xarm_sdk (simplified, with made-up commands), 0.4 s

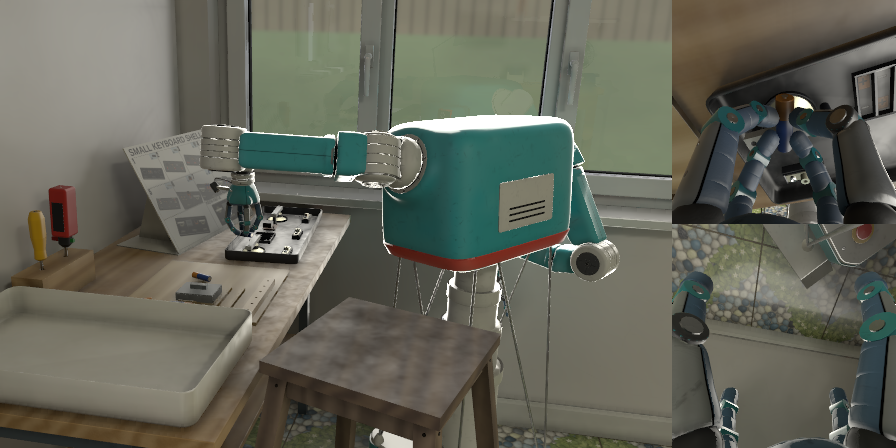R 152 -253 553, -2 2 -100, 99 13 -2, 126, tips 0 -73 123, 72 0 123, 0 72 123, -72 0 123. L 493 332 790, 0 -1 -100, 94 -33 0, 15, tips 0 14 122, 14 0 122, 0 -14 123, -15 0 122. Base. Camera -889 1157 1291, 74 -61 -29, -63 -78 3
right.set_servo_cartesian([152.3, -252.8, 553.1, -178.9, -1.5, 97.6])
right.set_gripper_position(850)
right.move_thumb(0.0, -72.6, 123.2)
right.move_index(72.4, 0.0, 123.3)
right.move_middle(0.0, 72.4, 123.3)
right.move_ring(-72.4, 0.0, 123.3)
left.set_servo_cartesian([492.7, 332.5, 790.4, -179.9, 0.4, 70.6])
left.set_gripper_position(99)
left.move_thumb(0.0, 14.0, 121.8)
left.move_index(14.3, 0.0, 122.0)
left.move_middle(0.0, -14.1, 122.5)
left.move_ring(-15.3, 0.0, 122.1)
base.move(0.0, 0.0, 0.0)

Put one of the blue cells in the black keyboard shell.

right.set_servo_cartesian([152.2, -252.8, 553.1, -178.8, -1.5, 97.6])
left.set_servo_cartesian([529.4, 265.3, 786.9, -180.0, 0.1, 87.2])
left.set_gripper_position(0)
left.move_thumb(0.0, 0.9, 113.8)
left.move_index(-5.1, 0.0, 110.4)
left.move_middle(0.0, 6.4, 109.9)
left.move_ring(4.7, 0.0, 110.6)
base.move(0.1, 0.0, 0.0)
